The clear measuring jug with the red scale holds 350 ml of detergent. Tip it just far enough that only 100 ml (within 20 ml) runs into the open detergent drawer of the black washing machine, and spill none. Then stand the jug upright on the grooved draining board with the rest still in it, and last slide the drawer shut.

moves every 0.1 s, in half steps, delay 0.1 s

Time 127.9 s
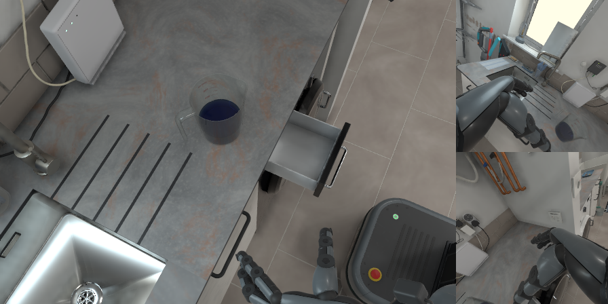C566 R565648404417553486498523597096t517487622i529606624m506607625r482607621e681588416 L510643274481550584594485530096t517513622i529394624m506393625r482393621e582697245

hold
Lt500501499i500498499
Lt500508497i501491496m500495498r500498499
Lt500516492i502484491m500490494r499492495
Lt500519488i502479485m500481487r498485490
Lt500516488i502483487m500481486r498483488
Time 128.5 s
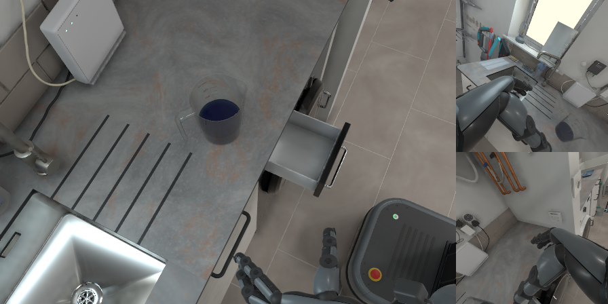C566 R565648404417553486498523597096t517487622i529606624m506607625r482607621e681588416 L510643274481550584594485530096t517524617i530384619m506386621r482388618e582697245

Lm500487490
Lt500505495i501495494m500494494r499492494
Lt500502498r499494495
Lm500499499
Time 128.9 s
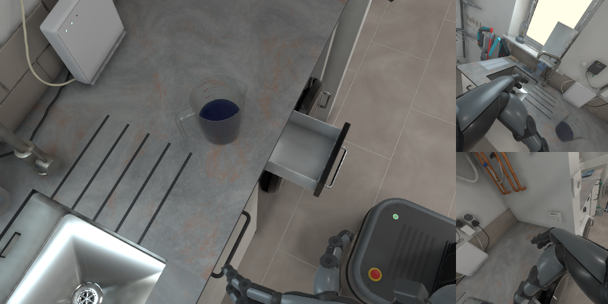C566 R565648404417553486498523597096t517487622i529606624m506607625r482607621e681588416 L510643274481550584594485530096t517536607i532371607m506370608r480372607e582697245

R500506500e500506500 L500506500
R500520500e500520500 L500520500e500520500
R500534500e500534500 L500534500e500534500
R500540500e500540500 L500540500e500540500
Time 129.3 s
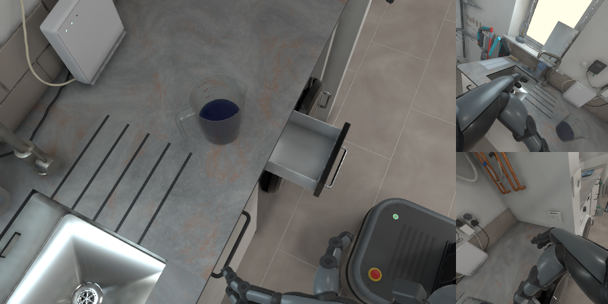C566 R565651404417553486498523597096t517487622i529606624m506607625r482607621e681592416 L510646274481550584594485530096t517537606i532370606m506369607r479369604e583701245

R500538500e502542500 L500538500e498540500
R500526500e502530500 L500526500e496528501
Le498510500
hold
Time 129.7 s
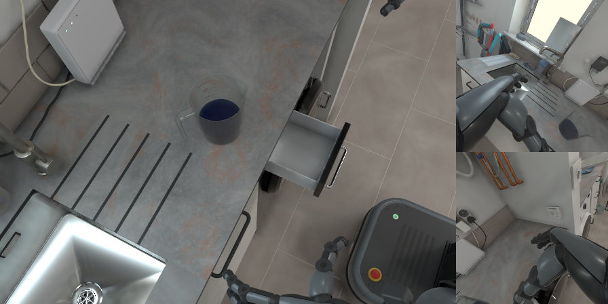C566 R565658404417553486498523597096t517487622i529606624m506607625r482607621e681598416 L510653274481550584594485530096t517537606i532370606m506369607r479369604e582707245

hold
hold
R500500500
L497502510e497504519
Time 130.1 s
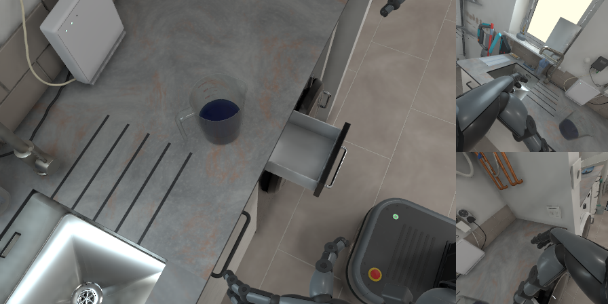C566 R565658404417553486498523597096t517487622i529606624m506607625r482607621e681598416 L510653274481550584594485530096t517537606i532370606m506369607r479369604e582707245

L493510533496498503500e486510571
L486518561492496503500e492512586
L483522583490494503500e509512551
L481524592489494506500e517510522
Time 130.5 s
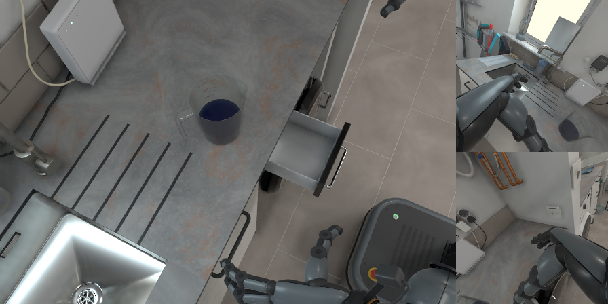C566 R565658404417553486498523597096t517487622i529606624m506607625r482607621e681598416 L508655284479553582594488532096t517537606i532370606m506369607r479369604e582709258

L480526590489494508500e514508512
L479526592491494507500e510506513
L479528596491492505500
L483532595493488507500
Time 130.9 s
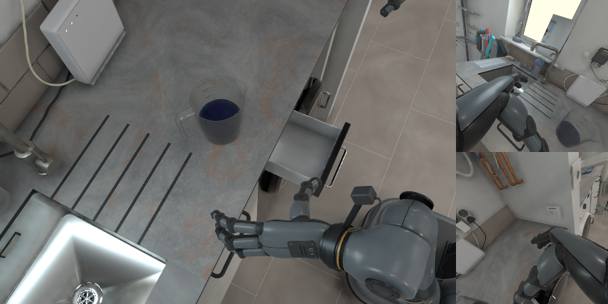C566 R565658404417553486498522597096t517487622i529606624m506607625r482607621e681598416 L503662304472559576593495537096t517537606i532370606m506369607r479369604e583710261

L491540592499482510500e521510509
L500544583504476512500e525510492
L509546565510472513500e534512495
L514546557514470514500e531512494
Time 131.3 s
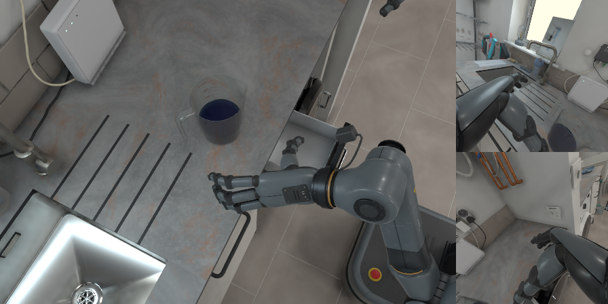C566 R565658404417553486498523597096t517487622i529606624m506607625r482607621e681598416 L501670323457557570586502551096t517537606i532370606m506369608r479369604e589712262

L516546554514470514500e524508499
L516544554514470512500e508502501
L514544555514472512500e499500510
L514546555514470512500e488496518
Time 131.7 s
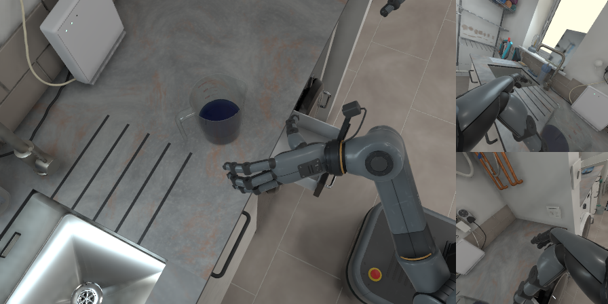C566 R565658404417553486498523597096t517487622i529606624m506607625r482607621e681598416 L504680335436545563571504570096t517537606i532370606m506369608r479369604e591713262

L514544555514470512500e473490522
L513540551514472512500e470488529
L510536543512476510500e485494538
L509532537509480509500
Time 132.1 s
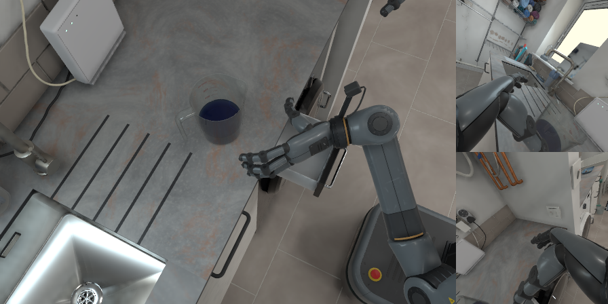C566 R565658404417553486498523597096t517487622i529606624m506607625r482607621e681598416 L507689346420532550554502584096t517537606i532370606m506369608r479369604e586711270

L508524531509484507500
L505516522507490505500
L501508510502496502500
L500502500
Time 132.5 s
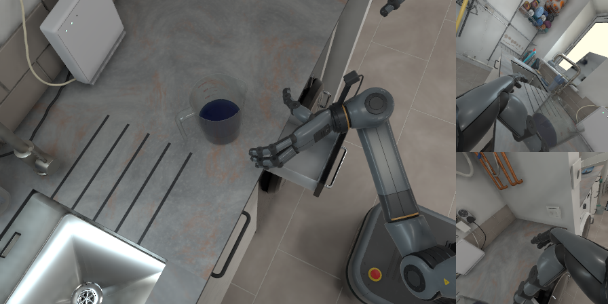C566 R565658404417553486498523597096t517487622i529606624m506607625r482607621e681598416 L508694352413525543544500590096t517537606i532370606m506369608r479369604e587711276

hold
hold
L481520511500496500500
L459538524500490500500
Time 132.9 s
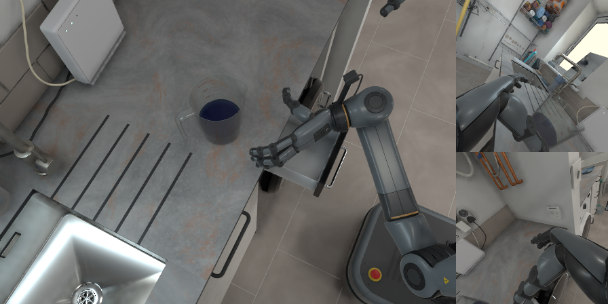C566 R565658404417553486498523597096t517487622i529606624m506607625r482607621e681598416 L508694352413526542544500590096t517537606i532370606m506369608r479369604e587710277

L440536533500490500500
L428530534500494500500
L432518530
L441510525
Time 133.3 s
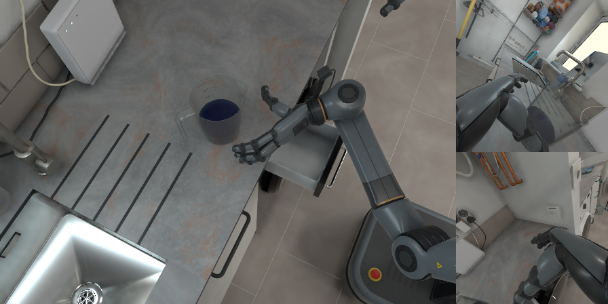C566 R565658404417553486498523597096t517487622i529606624m506607625r482607621e681598416 L494702359410525537538501593096t517537606i532370606m506369608r479369604e580704287

L456504518
L469502510
L485500506
hold
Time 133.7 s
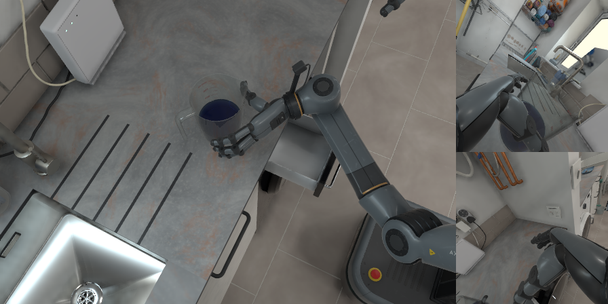C566 R565658404417553486498523597096t517487622i529606624m506607625r482607621e681598416 L485703362411526537538500592096t517537606i532370606m506369608r479369604e577701292

hold
hold
Li500503503m500503502r500503503
Li499505505m500505504r501506505
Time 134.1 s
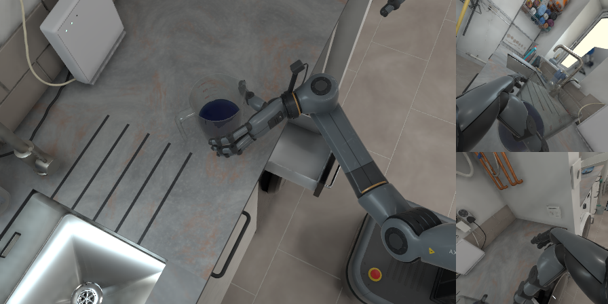C566 R565658404417553486498523597096t517487622i529606624m506607625r482607621e681598416 L485703362411526537538500592096t517537606i532370606m506369608r479369604e577701291

Lm500505504
Li499505504m500504504r501506504
Li499506504m500504504r501505504
Li499505504m500504504r500505504
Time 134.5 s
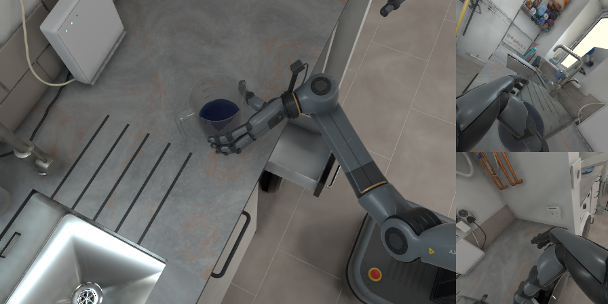C566 R565658404417553486498523597096t517487622i529606624m506607625r482607621e681598416 L485703362411526537538500592096t517537606i531376611m506375613r480376610e577701291

Li499504504m500505504r500504503
Li500504503m500505504r500505504
Li499506504m500506504r500505503
Li499507504m500506504r500505503
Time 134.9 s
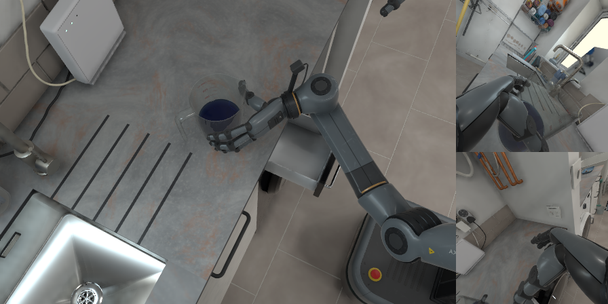C566 R565658404417553486498523597096t517487622i529606624m506607625r482607621e681598416 L485703362411526537538500592096t517537606i530382616m506381618r481382614e577701291

Lm500506503r501505503
Li499505503m500505503
Li500499500m500505503r500504503
Lm500505503r500504503
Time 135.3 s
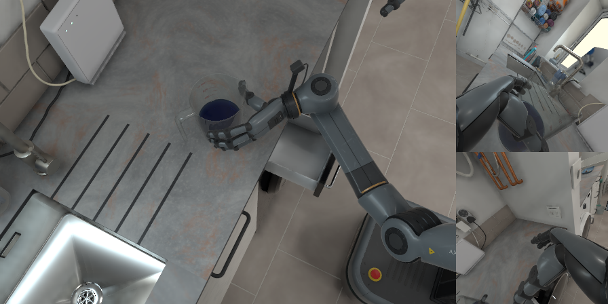C566 R565658404417553486498523597096t517487622i529606624m506607625r482607621e681598416 L485703362411526537538500592096t517537606i530387620m506388622r481388618e577701291

Lm500505502r500505503
Lm500501500r501506502
Lt500490507i499511504m500505501
Lt499479513i499520506m500510501
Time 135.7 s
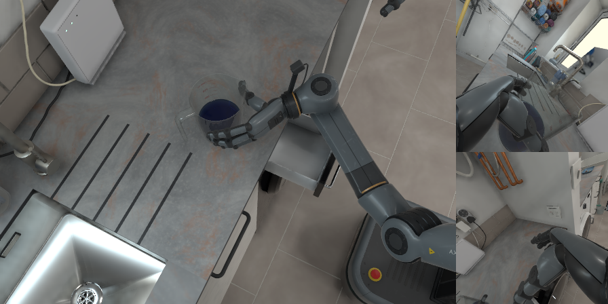C566 R565658404417553486498523597096t517487622i529606624m506607625r482607621e681598416 L485703362411526537538500592096t517537606i530385619m506390623r482394621e577701291

Lt499469516i498525506m500514502
Lt499472512i499523505m500514501
Lt500471509i498526506m500518500r500504500
Lt501469506i498530503m500524498r501509500
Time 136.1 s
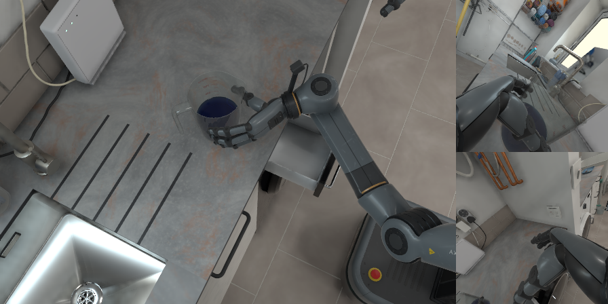C566 R565658404417553486498523597096t517487622i529606624m506607625r482607621e681598416 L485703362411526537538500592096t515517619i529397623m506399625r482395621e577701291

Lt502466504i498532502r501514500
L498498500t502467504i498532501
L500486498500502500500i498533502m500525499r500505501
L499474494500506500500
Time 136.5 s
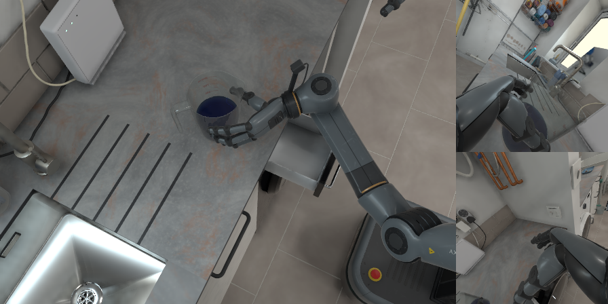C566 R565658404417553486498523597096t517487622i529606624m506607625r482607621e681598416 L485703362411526537539501592096t516513621i529396623m506398624r483403621e577701291

L501474490502514500500e493510465
L504484487502522500500t500473502i498536502
L504490485500528502500i498535503m500528499r500506501
L502492484500532502500
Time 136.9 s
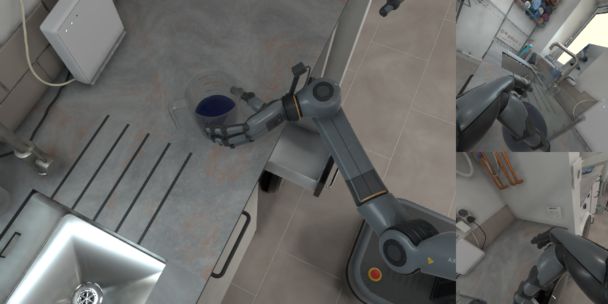C566 R564658404417553486498523597096t517487622i529606624m506607625r482607621e681598416 L485699361417527548550500586096t516512622i529394623m506396625r483401621e576704281

L502494484500536502500t499474502i498536503
L502494484500536502500
L501494482500536502500
L502492484500534502500
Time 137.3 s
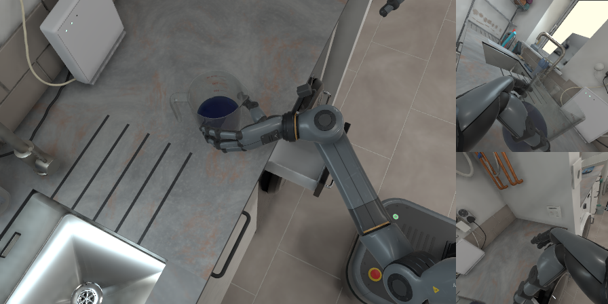C566 R564658404417553486498523597096t517487622i529606624m506607625r482607621e681598416 L486699358433526569572500570096t516512622i529394623m506396625r483401621e577707265

L500494486498534500500i498536503m500530499r500508501e490490433
L500496486498536500500e485484434
L498496488500536502500i498536502e485482437
L498496488500536502500i498536502e484478442
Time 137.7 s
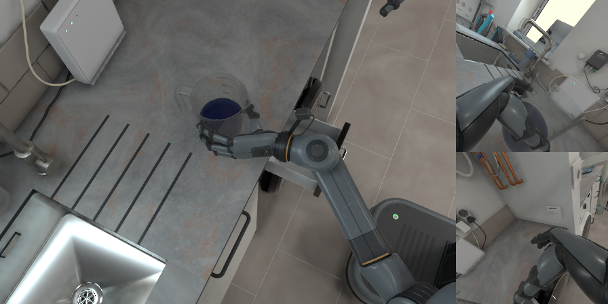C566 R565658404417553486498523597096t517487622i529606624m506607625r482607621e681598416 L487699356454527585588500548096t516512622i529394623m506396625r483401621e574704251

L498496488500536500500i498537502r500508502e480470444
L498496488500536500500i498537503r500508502e476464447
L496496488500536500500i498537503r500508502e471458452
L497496490500534500500i498536503r500507501e468452458
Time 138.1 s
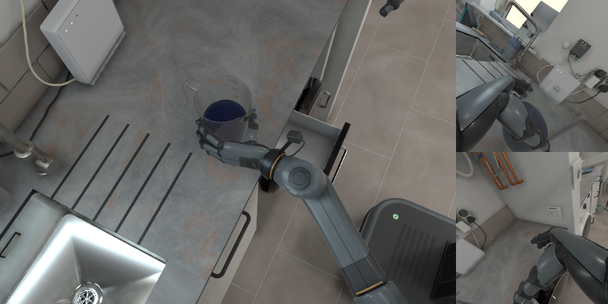C566 R565658404417553486498523597096t517487622i529606624m506607625r482607621e681598416 L487699354480527594598500521096t516512622i529394623m506396625r483401622e569696240

L497496490500534500500i498537503r500506501e466446462
L495496491500536500500i498537503r500506501e464444471
L495498491500536500500t500473502i498536503m499530499r500506501e463442479
L495498493500534500500i498536503m499530499r500506501e462442491
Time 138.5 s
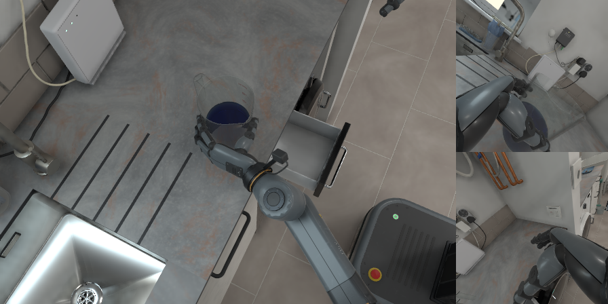C566 R565658404417553486498523597096t517487622i529606624m506607625r482607621e681598416 L487699352506526596600500493096t516512622i529394623m506396625r483401622e561684233

L495500495500534500500i498536503m499530499r500506501e462444501
L495506495500536500500i498537503m499530499r500506501
L493498495500536502500i498537503m499530499r500506501
L493498495500534500500i498537503m499530499r500506501
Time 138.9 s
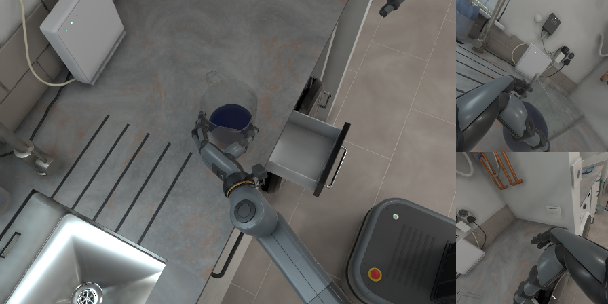C566 R564658404417553486498523597096t517487622i529606624m506607625r482607621e681598416 L487699351532526591594500467096t516512622i529394622m506396625r483401622e553674235

L493498495500532500500i498537503m499530499r500506501
L497502496500532500500i498537503m499530499r500506501
L498504498500528500500i498537503m499530499r500506501
L498508500500522500500i498537503m499530499r500506501
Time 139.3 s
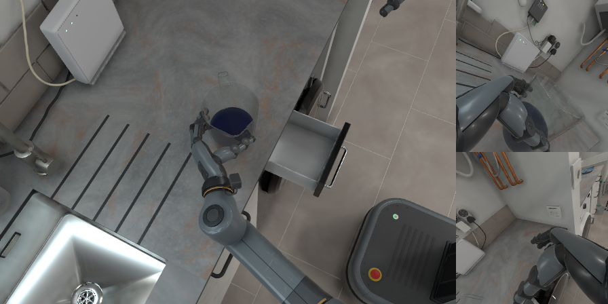C566 R564658404417553486498523597096t517487622i529606624m506607625r482607621e681598416 L487700350554526580583500444096t516512622i529394622m506396625r483401622e548669244

L500512500500516500500i498537503m499530499r500506501
L502516500500510500500t500480503i499528504m499519501r500505501
L502510500t500493502i500509503m500508501r500502500
Lt500501500i500499500m500499500r500499500
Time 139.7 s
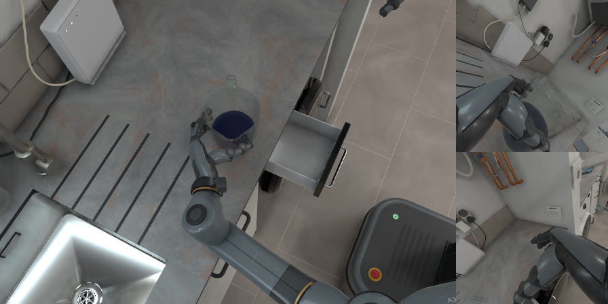C566 R564658404417553486498523597096t517487622i529606624m506607625r482607621e681598416 L487703349563526574576500435096t516512622i529394622m506396625r483400622e546670251

Lt500501500i500499499r500499500
Lt500501500i500499499m500499500r500498500
Li500499499m500499500r500498500
Lt501502499i501495496m500495497r499493498
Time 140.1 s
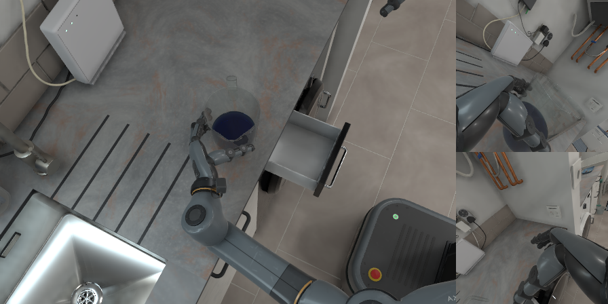C566 R565658404417553486498523597096t517487622i529606624m506607625r482607621e681598416 L487703349562526574576500435096t515517620i529391621m506393625r483398622e546670251

L500502500t501510494i502486490m500489493r499487495
Lt502516491i502482487m500487491r498484492
Lt502519485i502485489m500486490r498481487
Lt501513489m500486489r499487490
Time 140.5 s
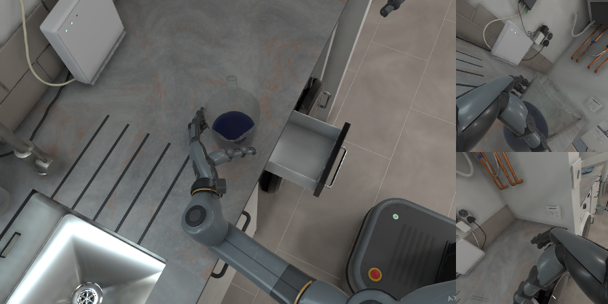C566 R565658404417553486498523597096t517487622i529606624m506607625r482607621e681598416 L487703349562526574576500435096t517529613i531375610m506381617r481383615e546670251

Lt500505495r499492493
Lr499494495
hold
hold
